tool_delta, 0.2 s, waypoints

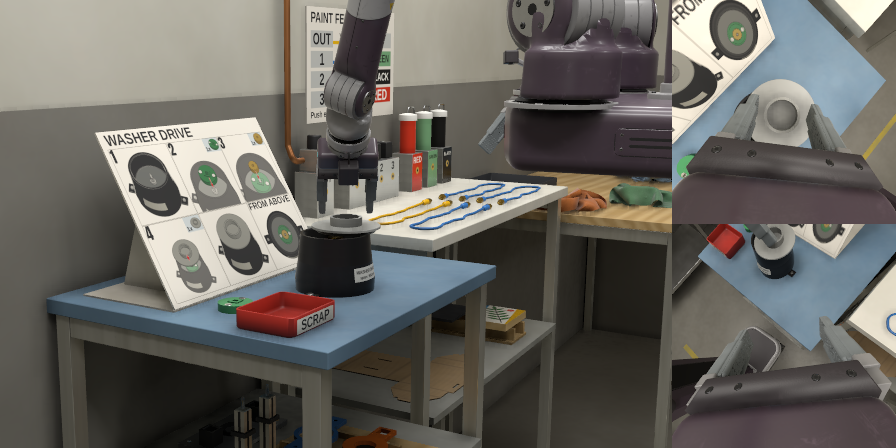R 291 160 1624, -62 76 -21, -32 1 95, 94. L 17 245 1533, -2 84 55, 100 0 4, 68. Camera 386, 0 18 98, 100 0 0

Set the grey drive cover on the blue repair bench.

R500500500 L493500512500500500500
